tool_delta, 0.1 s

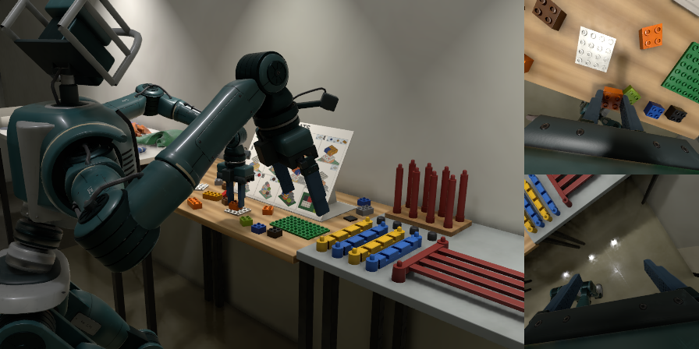R 64 264 790, 31 94 13, 39 0 -92, 110. L -84 524 1508, 0 100 0, 81 0 -59, 30. Base. Camera 584, 0 28 96, 100 1 0

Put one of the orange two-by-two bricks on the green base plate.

R500500500 L514549487500500507470
